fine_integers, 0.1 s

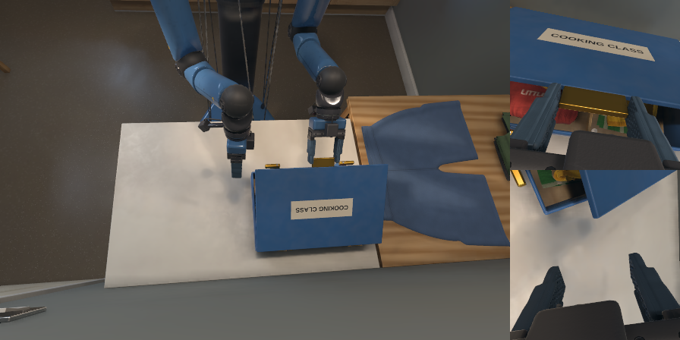R 493 -32 221, 35 0 -94, 93 -9 35, 70. L 488 230 230, 77 1 -64, 1 -100 0, 70. Base. Camera 751 -48 947, -31 9 -95, 6 100 7
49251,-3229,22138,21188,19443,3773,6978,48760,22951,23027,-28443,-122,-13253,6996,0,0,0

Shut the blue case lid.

49349,-3206,22086,21191,19447,3760,6978,47641,23053,20607,-28505,-143,-13151,6376,3,-12,-1
